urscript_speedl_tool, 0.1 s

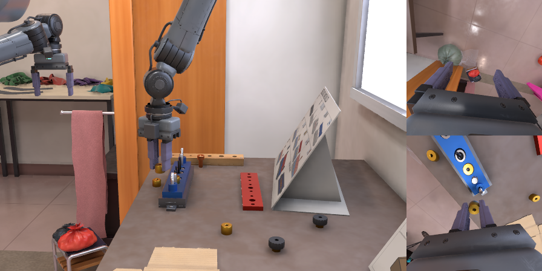R -109 349 1060, 0 100 0, 90 0 -44, 25. L -481 217 1406, 0 100 0, -100 0 -5, 94. Base. Camera 466, 0 25 97, 100 0 0

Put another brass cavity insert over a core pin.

speedl(in_tool([0.152, -0.015, -0.010, 0.00, -0.01, -0.52]), a=5) # right
rq_move(255) # right
speedl(in_tool([0.000, 0.000, 0.000, 0.00, 0.00, 0.00]), a=5) # left
rq_move(0) # left
set_base([0.000, 0.000, 0.00])
